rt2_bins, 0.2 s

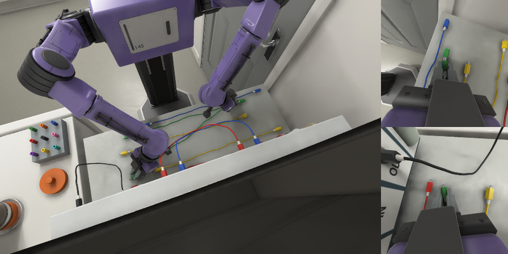R 551 -232 18, 21 -61 -77, -95 -32 0, 14. L 399 256 35, -8 64 -77, 99 12 0, 14. Base. Camera 717 -67 776, -34 13 -93, 34 94 0

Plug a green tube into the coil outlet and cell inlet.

0 127 128 130 128 128 129 230 128 128 131 128 127 127 232 128 128 128
